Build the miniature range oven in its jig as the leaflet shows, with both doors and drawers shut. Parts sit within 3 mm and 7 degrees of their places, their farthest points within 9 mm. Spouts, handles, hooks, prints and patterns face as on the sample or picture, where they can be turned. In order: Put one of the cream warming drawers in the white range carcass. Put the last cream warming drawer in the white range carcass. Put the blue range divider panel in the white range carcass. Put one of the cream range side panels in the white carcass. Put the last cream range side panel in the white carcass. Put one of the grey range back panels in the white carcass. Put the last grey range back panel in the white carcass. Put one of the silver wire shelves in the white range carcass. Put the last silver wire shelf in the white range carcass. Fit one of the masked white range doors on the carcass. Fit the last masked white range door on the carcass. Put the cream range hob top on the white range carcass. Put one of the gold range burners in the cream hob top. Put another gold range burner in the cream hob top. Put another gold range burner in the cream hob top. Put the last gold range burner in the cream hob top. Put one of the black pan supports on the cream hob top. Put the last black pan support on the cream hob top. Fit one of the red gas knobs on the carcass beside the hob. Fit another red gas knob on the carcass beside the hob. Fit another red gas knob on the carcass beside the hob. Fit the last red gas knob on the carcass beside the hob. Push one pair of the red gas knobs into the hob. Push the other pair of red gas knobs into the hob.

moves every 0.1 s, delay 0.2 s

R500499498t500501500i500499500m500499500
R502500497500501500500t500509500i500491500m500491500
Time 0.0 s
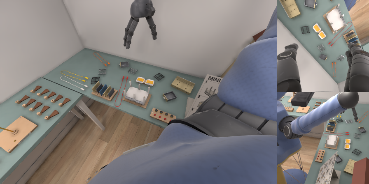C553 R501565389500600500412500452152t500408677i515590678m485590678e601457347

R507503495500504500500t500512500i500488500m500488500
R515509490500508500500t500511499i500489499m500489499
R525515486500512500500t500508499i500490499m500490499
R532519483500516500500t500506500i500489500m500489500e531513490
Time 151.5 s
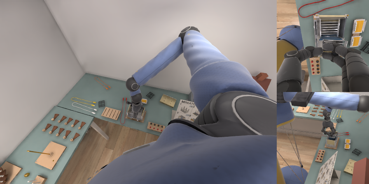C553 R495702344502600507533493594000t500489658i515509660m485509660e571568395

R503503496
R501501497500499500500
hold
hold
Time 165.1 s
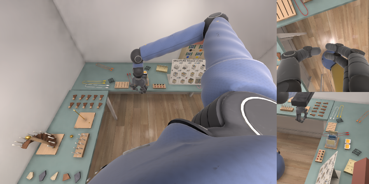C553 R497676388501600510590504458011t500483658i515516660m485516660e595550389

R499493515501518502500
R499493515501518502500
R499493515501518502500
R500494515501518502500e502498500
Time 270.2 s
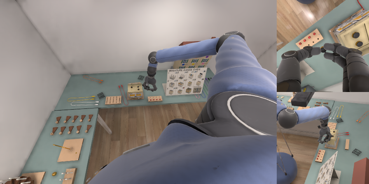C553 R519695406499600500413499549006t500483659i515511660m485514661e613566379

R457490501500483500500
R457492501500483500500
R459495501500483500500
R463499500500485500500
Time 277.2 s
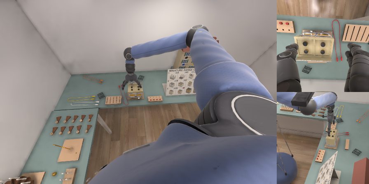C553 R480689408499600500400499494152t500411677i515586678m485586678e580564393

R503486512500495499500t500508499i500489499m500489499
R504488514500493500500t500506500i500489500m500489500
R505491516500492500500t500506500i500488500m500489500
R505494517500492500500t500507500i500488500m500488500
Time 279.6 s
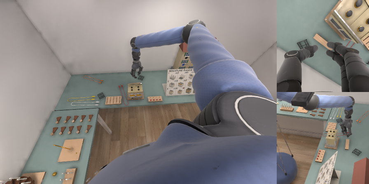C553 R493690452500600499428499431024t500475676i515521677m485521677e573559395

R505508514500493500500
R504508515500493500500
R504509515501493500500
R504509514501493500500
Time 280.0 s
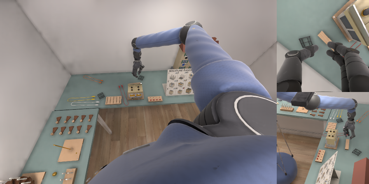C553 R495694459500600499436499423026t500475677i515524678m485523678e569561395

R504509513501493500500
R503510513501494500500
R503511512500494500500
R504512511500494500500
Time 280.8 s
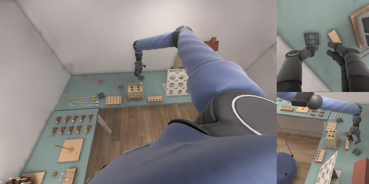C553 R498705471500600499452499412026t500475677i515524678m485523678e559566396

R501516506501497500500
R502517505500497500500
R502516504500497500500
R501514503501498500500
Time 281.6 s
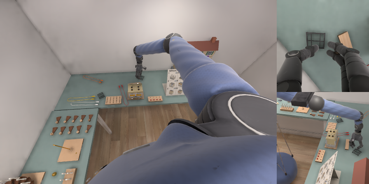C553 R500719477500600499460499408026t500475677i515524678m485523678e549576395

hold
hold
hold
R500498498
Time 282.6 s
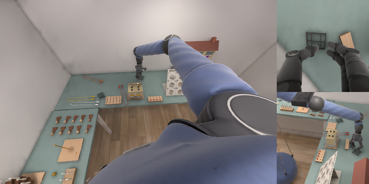C553 R500721477500600499461499408026t500475677i515524678m485523678e549577395

R500507498
R500505499
R500505499
R500505498
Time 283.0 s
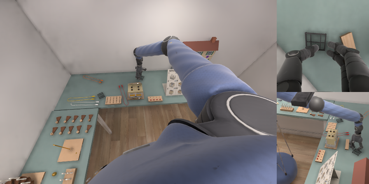C553 R500724477500600499461499408026t500475677i515524678m485523678e547580395

R499505497
R499503498
R500501498
hold
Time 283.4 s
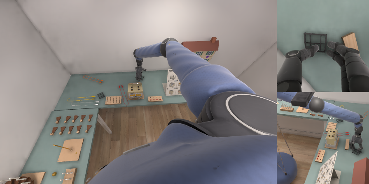C553 R500727478500600499461499408026t500475677i515524678m485523678e545582394

Rt500504500i500495500m500495500
Rt500505500
Rt500505500i500495500m500495500
Rt500505500i500495500m500494500
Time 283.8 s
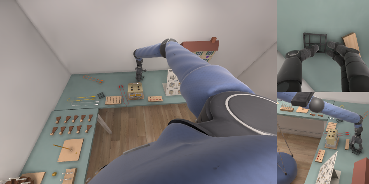C553 R500727478500600499461499408024t500476677i515523678m485523678e545582394

Rt500501500i500499500m500499500
Rt500503499i500497499m500497499
R500498498t500505498i500496498m500496498
R500496498
R500493498t500507498i500495499m500495499
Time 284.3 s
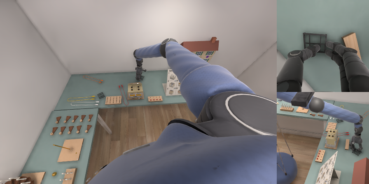C553 R500727478500600499461499408016t500480677i515519678m485518678e545582394

R500492498
R500493498
hold
R500497498
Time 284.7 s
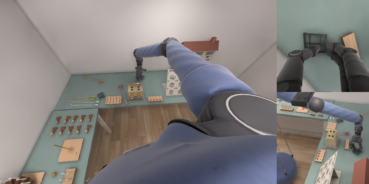C553 R500725478500600500461500408016t500480677i515518679m485518679e547581395

hold
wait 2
R500491496
R500483494
R500471490
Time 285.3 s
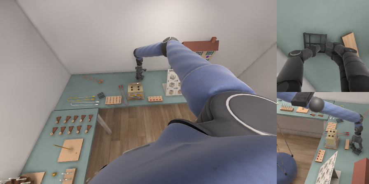C553 R500725477500600499461499408016t500480677i515518679m485518679e548580395

R500461485500499501500e521473504
R500455478500498501500
R499454471499497500500
R499458464499497500500
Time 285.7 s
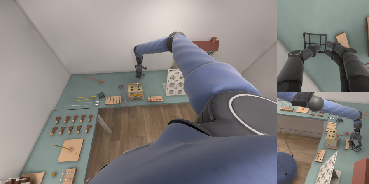C553 R500712473499600500462500408016t500480677i515518679m485518679e561567396

R498462460499496500500
R499468456498495499500
R498472452498495499500e522482495
R498477450498495500500
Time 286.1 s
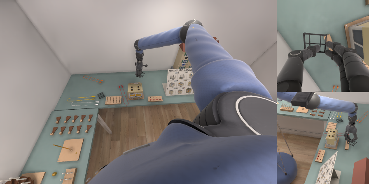C553 R500696460499600501466501406016t500480677i515518679m485518679e573558395

R499480449498494500500
R498483447498493500500
R496486446498492500500
R496490445498491500500e512494496
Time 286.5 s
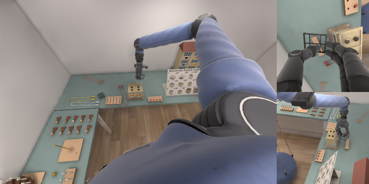C553 R499685437500600500475500403016t500480677i515518679m485518679e587550391

R494494446498490500500
R493501452498488500500
R492508460498487500500
R492513476498489500500
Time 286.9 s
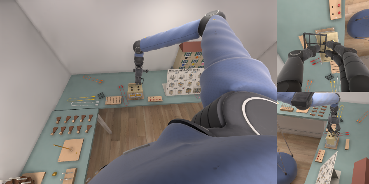C553 R497682414500600499489499401016t500480677i515518679m485518679e591549390

R493517489499491500500
R495516497499493500500
R497513499499496500500
R498508500500498500500
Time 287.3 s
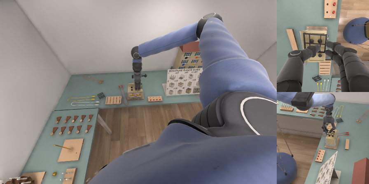C553 R494689406500600497505497400016t500480677i515518679m485518679e587552392

R499504500
R499501499
hold
hold
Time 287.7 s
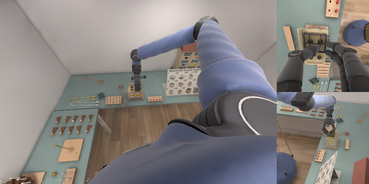C553 R493693406500600497508497400016t500480677i515518679m485518679e586554392

R500499499
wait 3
R500501498e497500501
R501503498
R500503499
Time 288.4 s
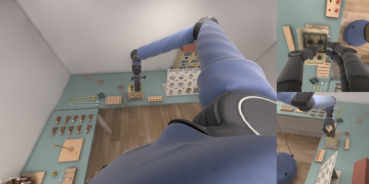C553 R493693406500600497507497400016t500480677i515518679m485518679e585554392

R500503499
R500502499
R500501499
hold
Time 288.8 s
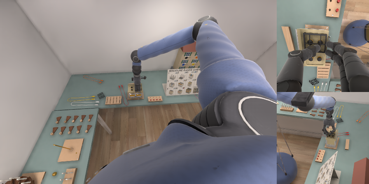C553 R494695406500600497507497400016t500480677i515518679m485518679e585554392

R499499499
hold
R500499499
hold
hold
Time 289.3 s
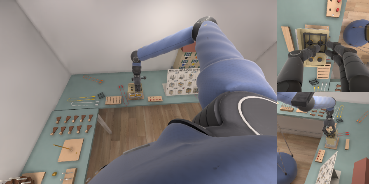C553 R494696406500600497508497400016t500480677i515518679m485518679e585555392

hold
Rt500503499i500498499m500497499
R499497499t500501500i500499500m500499500
Rt500498500i500502500m500502500
Rt500497500i500503500m500503500
Rt500496500i500504500m500504500
Ri500504500m500505500
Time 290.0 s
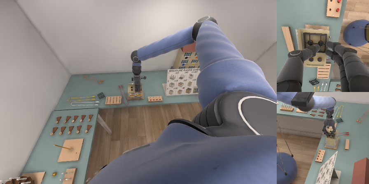C553 R494695407500600497507497400019t500478677i515520679m485519679e585554392

Rt500499499i500502499m500503499
R500498498m500501499
R500493498m500499499
R500489498m500499500
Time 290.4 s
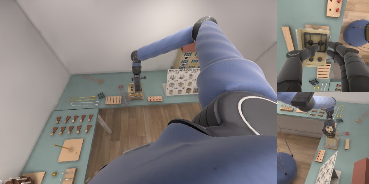C553 R494695407500600497507497400025t500476677i515523678m485524678e585554392

R500487499i500499500
R499487499
R499489499
R499493498
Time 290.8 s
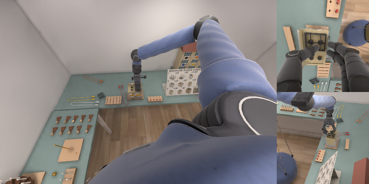C553 R494691407500600497507497400025t500476676i515523678m485523678e587552392

R499496498
hold
hold
hold
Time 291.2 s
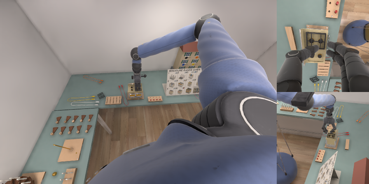C553 R494689406500600497508497400024t500476676i515522678m485523678e587552392

R500498499
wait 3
R494496498500499500500t500499500i500501500m500501500
R486493498501498500500
R473493498501496500500
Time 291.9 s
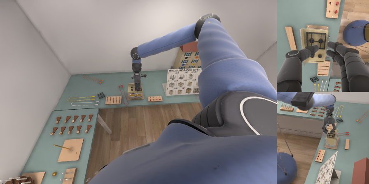C553 R493689406500600497508497400025t500476676i515522678m485523678e586551392

R461496497500495500500
R452501496500493500500e454501511
R450504497501492500500e450501510
R449505497501492500500e449506508
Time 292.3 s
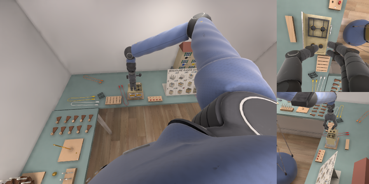C553 R477687406500600497516497401026t500475676i515523678m485524678e571551396

R448507497501493500500e449509505
R450510496501493501500e449511504
R450510497501493501500
R449511497501492501500
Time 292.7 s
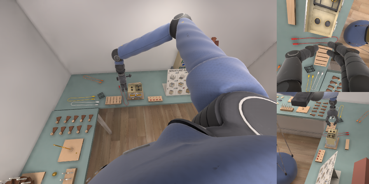C553 R455691405501600498527498404026t500475676i515523678m485524678e549553398

R449511497501492501500
R449513497501493501500
R450513497501493501500e447512493
R451515497501493500500
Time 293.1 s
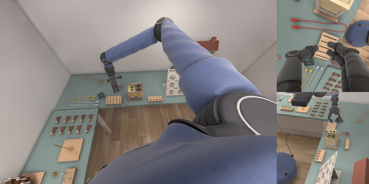C553 R433697405500600498538498407026t500475676i515523678m485524678e527558397

R451516497502493501500
R452518496502493501500
R454518498501493501500
R458520497501494501500
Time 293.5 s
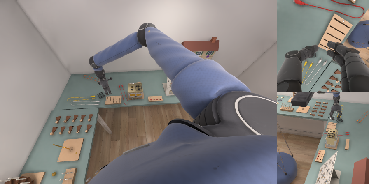C553 R412704404500600499548499412026t500475676i515523678m485524678e505563392

R464519498502495501500
R473518498501496500500
R480516498501497500500
R487514498501498501500
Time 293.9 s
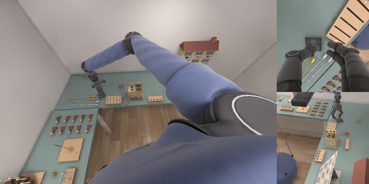C553 R398712404500600499554499416026t500475676i515523678m485524678e492569387

R492511498
R496507500501499501500
R497504499
R498502498
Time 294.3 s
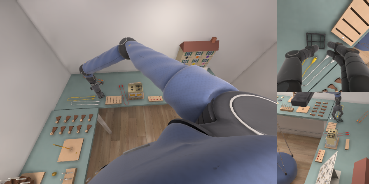C553 R392719404500600500557500418026t500475676i515523678m485524678e483576382

hold
hold
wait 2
R499502498
R499506498
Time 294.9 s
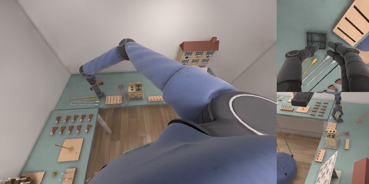C553 R392720404499600500557500418026t500475676i515523678m485524678e483576382

R500508498
R500507499
R500506499
R500506498e492506494
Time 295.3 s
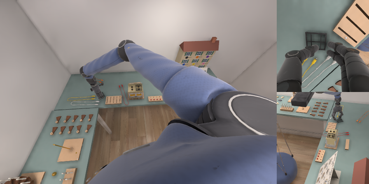C553 R392723404500600500557500418026t500475676i515523678m485524678e482579381

R500505499
R500504499500500500500
hold
hold
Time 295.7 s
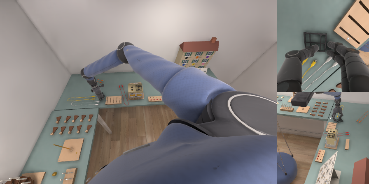C553 R391727404500600500557500418026t500475676i515523678m485524678e481581379

Rt500504500i500496500m500495500
Rt500505500i500495500
Ri500495500m500494500
Rt500505500i500495500m500494500
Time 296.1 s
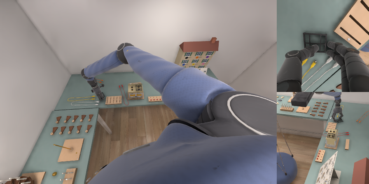C553 R392727404500600500557500418025t500476676i515523678m485523678e481581379

Rt500499500i500499500m500498500
Rt500503499i500498499m500498499
Rt500505498i500497499m500497498
R500496499i500497499
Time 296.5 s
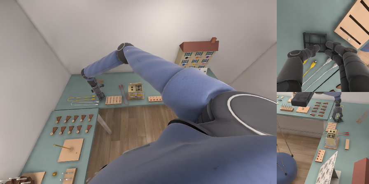C553 R392727404500600500557500418018t500478677i515519678m485518679e481581379

R500493499t500506498i500496499m500496499
R500493499m500496499
R500495499
R500496499
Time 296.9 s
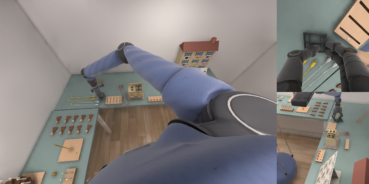C553 R392726404500600500557500418016t500480676i515518678m485518678e481580380

hold
hold
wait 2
R502492498
R505484496500501500500
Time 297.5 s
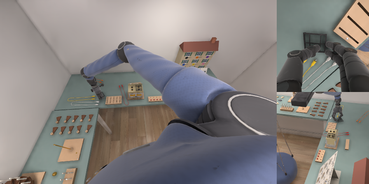C553 R392725404500600500557500418016t500480676i515518678m485518678e481579380

R512474494500502500500
R520466490500504500500
R531463488500506499500
R538466487499506499500
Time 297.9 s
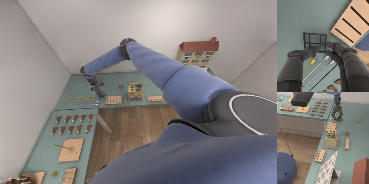C553 R396717402499600500555500416016t500480676i515518678m485518678e490572386

R542469487499507499500
R544472488499508499500e543482515
R546475490499508499500e544482513
R548477492499508499500
